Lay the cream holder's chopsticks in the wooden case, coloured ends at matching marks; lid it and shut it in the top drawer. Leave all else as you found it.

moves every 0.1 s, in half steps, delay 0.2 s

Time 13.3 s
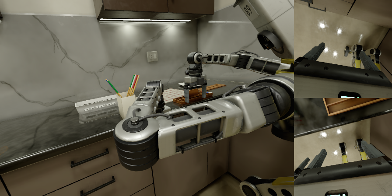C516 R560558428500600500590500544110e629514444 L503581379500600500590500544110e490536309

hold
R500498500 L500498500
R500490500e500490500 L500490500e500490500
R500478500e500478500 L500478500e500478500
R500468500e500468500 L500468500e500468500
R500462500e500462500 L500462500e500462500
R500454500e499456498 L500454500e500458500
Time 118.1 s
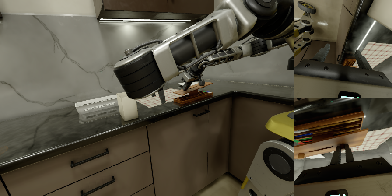C516 R555551466475576560412507454014e641499432 L508546407519594528456483588079e494505320

R500502500497498505500
R500508500
R500512500
R500510500499500502500
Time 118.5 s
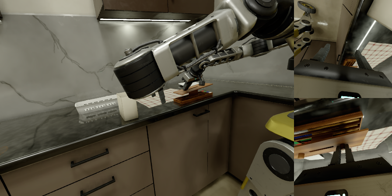C516 R555551466472577558412504453014e642499432 L508546407519594528456483588079e494505320

R500506500
R500502500499500502500
R500500500
hold
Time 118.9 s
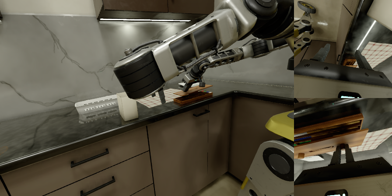C516 R555553466471577557412502453014e642500432 L508546407519594528456483588079e494505320

hold
R500514500499500502500
R501530503499500504500
R502534501499500504500
R500530500498500506500
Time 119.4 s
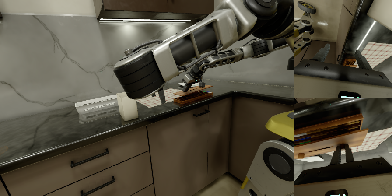C516 R555554465471577557412501453014e643501432 L508546407519594528456483588079e494505320

R500522500
R502516501500500500513
hold
hold
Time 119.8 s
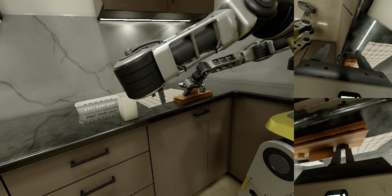C516 R555561466468576556412497453014e644505431 L508546407519594528456483588079e494505320

hold
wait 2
R516476479 L491508492494514508500
R536452459499502502513 L479516484491528518500
R568446459 L473520480487536523500
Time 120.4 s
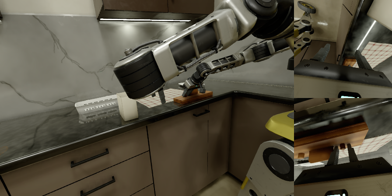C516 R555562466468576556412498453027e644505431 L508546407519594528456483588079e494505320

R594452466498502499528 L466524475485542526495
R611464480 L463526473484544528500
R621478491498502499513e614480513 L461528472483544529495
R624486501e620478503 L458528472485544531500
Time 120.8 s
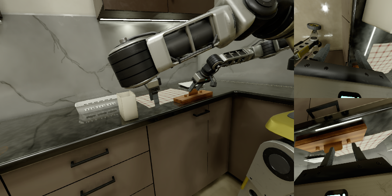C516 R572550457468576556412497453057e664501437 L501551402507599514488487598074e491497322

R625490506498500499510e625480489 L455530470485544531494
R624494508e626482476 L452530471485542531500
R624494508e628480462 L451530472485542531494
R623494510e624474450 L449532471483542532500
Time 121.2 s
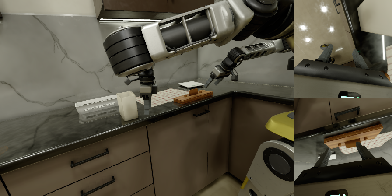C516 R596547457468577556411497454080e684498436 L493557396490599503519499598063e490494323

R623494509e618472437 L448532473483542532494
R623494509501500498500e613470424 L446532474483542532500
R619494509503498499500e601470413 L446532474483540532494
R598496507e579472420 L446534474483540532500
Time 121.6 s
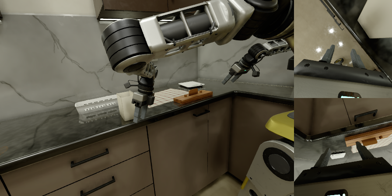C516 R623546459468577555411497454080e712492425 L481564390466594498548519586051e490491322

R572496504 L444534472482540534494
R538498504 L442532476482540534500e501502498
L443532477481540533496e501506498
L447534479481540533500e502512497
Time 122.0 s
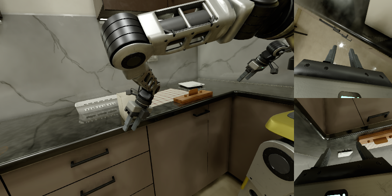C516 R646545460468576556412497453080e731486407 L467572383441581501565546560039e490490322

L446532481481540533500
L447532482481540533500
L449530483481540533500
L451530484479540532500
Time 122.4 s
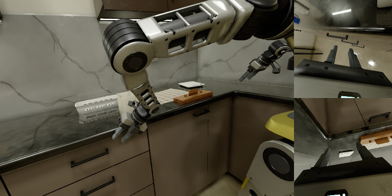C516 R646545460468576556412498453080e731486407 L456579379426567510565567535035e490493321

L451528484479540532500
L451528487479540532500
L454528489479540532500
L456528490479538532500
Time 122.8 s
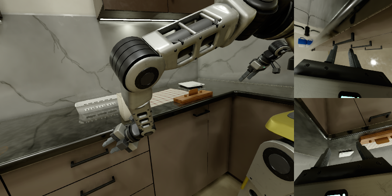C516 R646545460468576556412498453080e731486407 L445586375417550525552585504035e494501317

L459526490479538532500
L468522493481532526500
L479516496486524517500
L489508498493512510500
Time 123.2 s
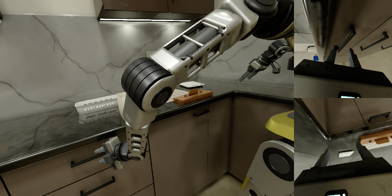C516 R646545460468576556412498453080e731486407 L435592373417535543527593477035e499511316

L496502499498504503500
hold
L500498500
hold
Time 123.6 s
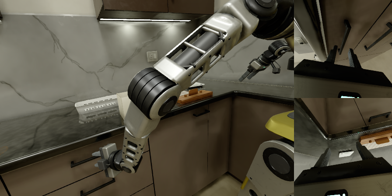C516 R646545460468576556412498453080e731486407 L432594372419531550516593468035e500515317

L496500502
L478508512
L461516522500498500495
L459516526
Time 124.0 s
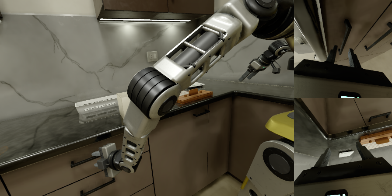C516 R646545460468576556412498453080e731486407 L430595373419531550516593468035e501516318

L464512522500500500496
L476508515
L485506509
hold
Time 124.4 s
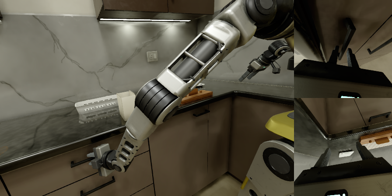C516 R646545460468576556412498453080e731486407 L423598377419531550516593468026e502522325

hold
hold
L500498500500500500474
hold
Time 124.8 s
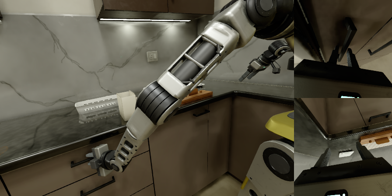C516 R646545460468576556412498453080e731486407 L422598378419531550516593468026e503524327

hold
hold
L499500497
L509500479
L520500458
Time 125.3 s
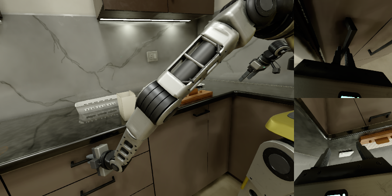C516 R646545460468576556412498453080e731486407 L422598378419531550516593468013e503523327

L536500428
L550500399
L554500389
L547500404
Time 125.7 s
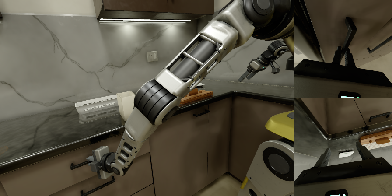C516 R646545461468577556412498453080e731486407 L426598369419530550516594469013e502519318

L540500414
L541500412
L545500407
L543500409
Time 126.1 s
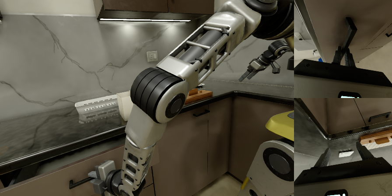C516 R646545460468576556412498453080e731486407 L436598351419531550516594468013e503514310

L536500423
L528500444500498500523
L513500470
hold
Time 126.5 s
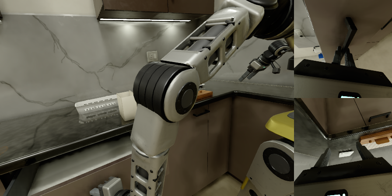C516 R646545460468576556412498453080e731486407 L445598332419531550516594468013e505511304

hold
hold
hold
E508504
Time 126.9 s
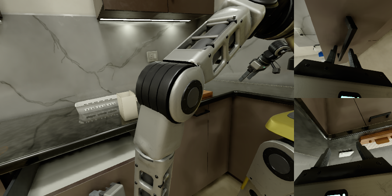C516 R646545460468576556412498453080e731486407 L446598329419531550516594469036e506511302

E531512
E559523
E576529
E571527
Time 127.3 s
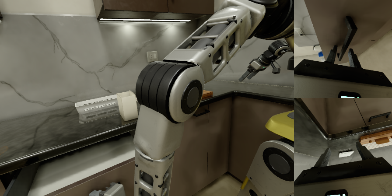C516 R646545460468576556412498453080e731486407 L446598329419531550516594469036e506511302

E547517
hold
hold
hold
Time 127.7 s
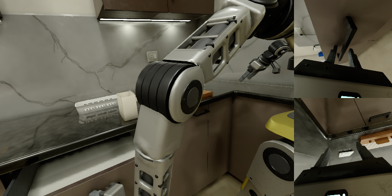C516 R646545460468576556412498453080e731486407 L446598329419531550516594469036e506511302

hold
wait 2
L516480474496500498500
L532454455495502494500e467432499
L546432482493506487500e436404541
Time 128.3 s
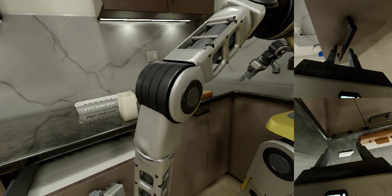C516 R646545460468576556412498453080e731486407 L447598328419531550516593468036e505508302

L557424521491506484500e421398592
L569430551492504486500e433418609
L577440573497504490497
L579450586500504490500
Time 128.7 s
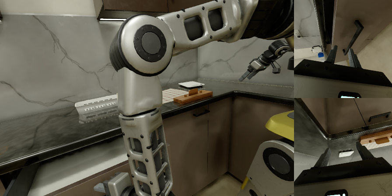C516 R646545460468576556412498453080e731486407 L456585325424541550523590463036e494492311

L580456590500506490500e484462553
Re501496502 L579460596500506490500e493466532
L576466598500506490500
L574474602500506490500
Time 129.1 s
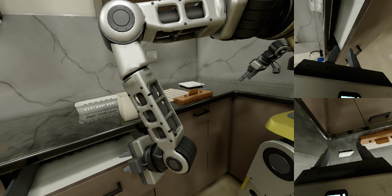C516 R646545460468576556412498453080e731486407 L474573343429548551530587460033e487481329

L575482604497506490497
L571488606496508488500
L570492607495508489497
L568496609492508489500
